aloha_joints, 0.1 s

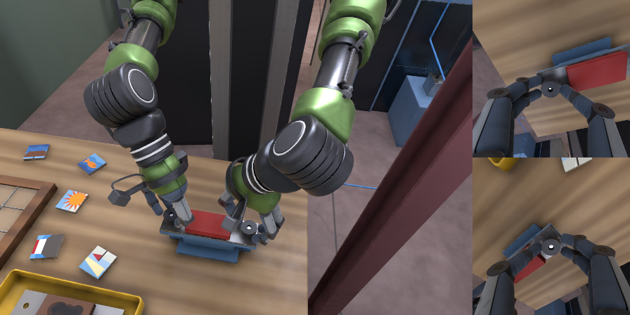R joints 4 -5 92 31 -61 126, 478 -202 78, -1 -1 -100, -75 -66 1, 28, tips 0 -23 145, 12 23 147, -12 22 146. L joints -26 25 54 39 -88 75, 510 -60 79, 0 1 -100, -59 -81 -1, 27, tips 0 22 145, 12 -23 147, -12 -22 147. Torso joints 841. Base. Camera 788 -119 558, -68 7 -73, 7 100 4
[-0.449, 0.436, 0.935, 0.673, -1.531, 1.305, 0.22, 0.000, 0.022, 0.145, 0.012, -0.023, 0.147, -0.012, -0.022, 0.147, 0.072, -0.087, 1.614, 0.540, -1.072, 2.192, 0.22, 0.000, -0.023, 0.145, 0.012, 0.023, 0.147, -0.012, 0.022, 0.146, 0.841, 0.000, 0.000, 0.000]

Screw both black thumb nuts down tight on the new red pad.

[-0.455, 0.296, 1.146, 0.677, -1.211, 1.807, 0.23, 0.000, 0.024, 0.145, 0.012, -0.023, 0.147, -0.012, -0.022, 0.146, 0.124, 0.009, 1.516, 0.697, -1.451, 1.638, 0.22, 0.000, -0.022, 0.145, 0.012, 0.023, 0.147, -0.012, 0.022, 0.146, 0.841, 0.000, 0.000, 0.000]
